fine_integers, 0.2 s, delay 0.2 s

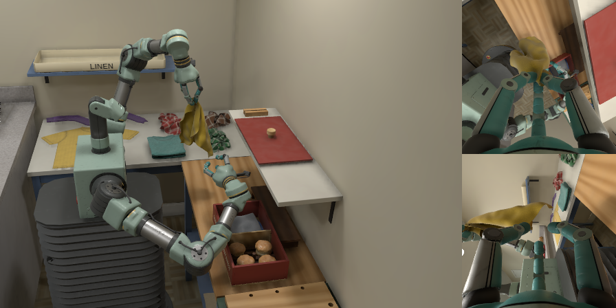R 454 -9 242, -16 99 -2, -49 -10 -87, 34, tips 0 -25 146, 22 13 146, -22 12 146. L 380 89 476, 24 3 -97, 97 3 25, 2, tips 0 7 147, 9 -6 148, -8 -6 149. Base. Camera 127 -1540 1156, 22 85 -49, 97 -22 4
45377,-933,24221,-15922,2903,5321,3429,0,-2511,14638,2193,1282,14643,-2167,1233,14625,38010,8902,47613,20616,21419,2934,210,0,733,14712,851,-600,14833,-751,-567,14857,0,0,0

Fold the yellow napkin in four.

45668,-241,24072,-15760,2825,5389,3446,0,-2520,14637,2198,1295,14638,-2182,1231,14620,37501,8197,48478,19378,22683,3103,1894,0,-1229,13575,-1724,976,12960,1793,1007,12878,-2,-13,-4
